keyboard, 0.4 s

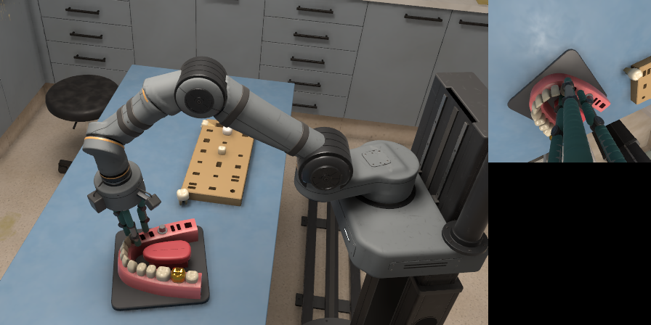R -207 946 853, 12 99 9, -21 -6 98, 33. Base. Camera 1869, 3 64 77, 100 -5 0

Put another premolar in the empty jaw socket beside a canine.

> a2 r19 s1
